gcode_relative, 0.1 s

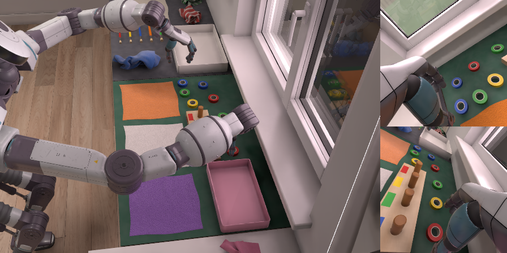R 965 14 75, 0 0 -100, 24 97 0, 106, tips 22 -6 154, 28 124 155, 6 116 155. L 767 461 147, -1 0 -100, -99 -12 1, 62, tips 21 -16 153, 30 -99 155, 5 -99 155. Base. Camera 675 -1175 1287, 7 72 -69, 100 -6 4

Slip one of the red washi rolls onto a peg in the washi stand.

T1 G91 G1 X0.0 Y0.0 Z0.0 A0.0 B0.0 C0.0 S119.0
T1 M100 (thumb) 0.3 -1.7 0.0
T1 M100 (middle) 0.0 4.6 0.9
T2 G91 G1 X0.0 Y0.0 Z0.0 A0.0 B0.0 C0.0 S62.4
